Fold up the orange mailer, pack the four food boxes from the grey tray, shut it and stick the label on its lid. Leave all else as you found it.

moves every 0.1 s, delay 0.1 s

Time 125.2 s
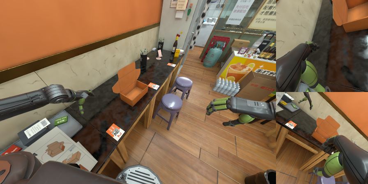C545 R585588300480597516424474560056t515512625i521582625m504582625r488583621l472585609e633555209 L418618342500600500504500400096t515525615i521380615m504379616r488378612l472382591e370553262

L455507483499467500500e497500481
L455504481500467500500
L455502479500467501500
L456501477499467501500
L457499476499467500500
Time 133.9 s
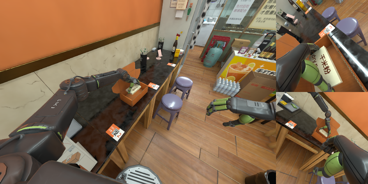C545 R585588300480597516424474560056t515512625i521582625m504582625r488583621l472585609e632554208 L492635401500600499437499422096t515519620i521387620m504388622r488388619l472396602e433570323

hold
hold
L498498500
hold
L499504499
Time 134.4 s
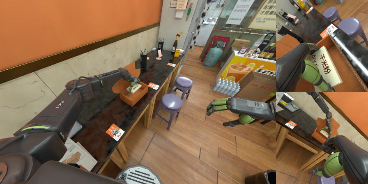C545 R585588300480597516424474560056t515512625i521582625m504582625r488583621l472585609e633554208 L493635403500600500438500422096t515519620i521387620m504388622r488388619l472396602e436571323

L498521499
L498538499
L498544499
L498540498
L498528498
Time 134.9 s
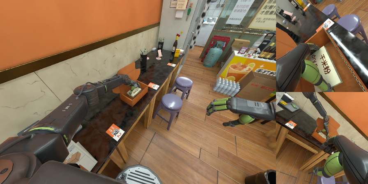C545 R585588300480597516424474560056t515512625i521582625m504582625r488583621l472585609e632554208 L492652403500600499438499422096t515519620i521387620m504388622r488388619l472396602e445582321

L499515499t500478506i500514504m500507501r500504501
L498505499t500495502i500503501m500502500r500501500
Lt500501499i500498499m500498499r500498499l500499499
Lt500503498i500496498m500496498r500496498l500496497
Lt499504496i500495496m500494496r500495497l501496497
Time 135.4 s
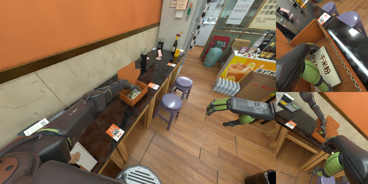C545 R585588300479597516424474560056t515512625i521582625m504582625r488583621l472585609e632554208 L492659403500600500438500422096t515521619i521386619m504387621r488387618l472396602e448584320

Lt503505496i500495496m500496497r500495496l500489492
Lt498502498i500499499r500497498
Lt500500499l499492494
L500493499t499499500
L501476499l499497497e484484506
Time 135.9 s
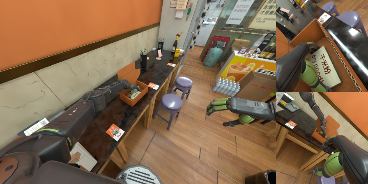C545 R585588300479597516424474560056t515512625i521582625m504582625r488583621l472585609e632554208 L492658403500600500438500422096t515524616i521382616m504382618r487381615l472388596e448584320

L499461497t500496503i500508505m500508505r500509505l500513509e471473508
L494453488t500489507i500511507m500512507r500513507l500516510
L490451481i500512507m500512507r500513506
L483459471t500491505i500512505m500512504r500512503
L476472458t500489503i500513502m500512501r500507501
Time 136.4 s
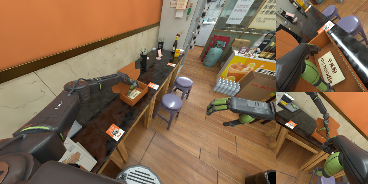C545 R585588300479597516424474559056t515512625i521582625m504582625r488583621l472585609e632554208 L490639399500600501438500421096t515516621i521391623m504392624r488393621l473403606e431570322

L469483449t500488502m500510500r500505500e442480479
L464490443499498499500m500504500r500505500e444485473
L462493440499495499500t500497501
L461494439499493500500t500499500m500501500r500503500
L458494442499491500500
